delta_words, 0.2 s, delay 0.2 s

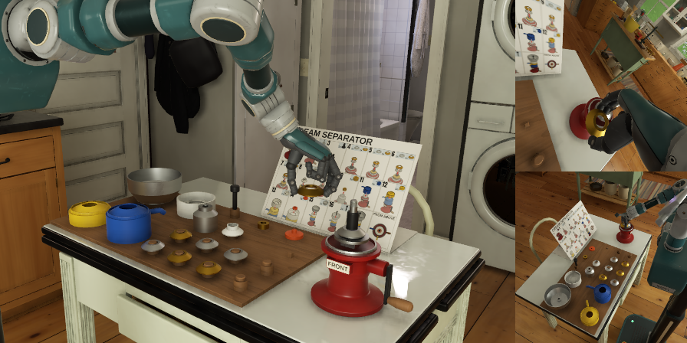R 118 329 1035, 1 100 0, 100 -1 -4, 52, tips 15 13 125, 24 80 125, 6 80 125, -10 41 61, -21 39 56. Camera 1329, 0 27 96, 100 -2 0

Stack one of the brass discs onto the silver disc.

R right 66 up 27 near 37 cw 1 tipright 1 close 15t500505500i500498500m500497500r500501500l500500500
